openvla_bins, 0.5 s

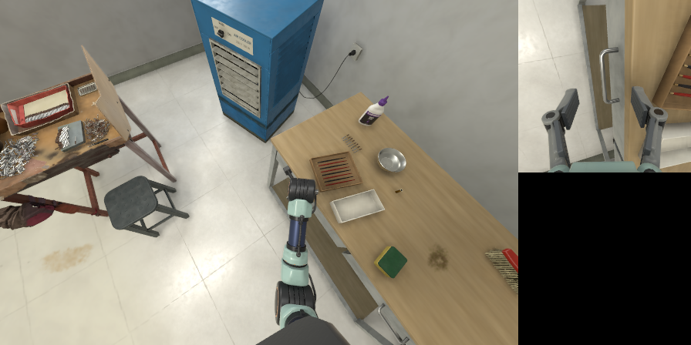R 170 89 729, 20 16 97, 84 -53 -9, 69. Base. Camera 868, 0 -36 -93

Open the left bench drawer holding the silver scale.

138 158 166 163 159 104 58 128 128 128
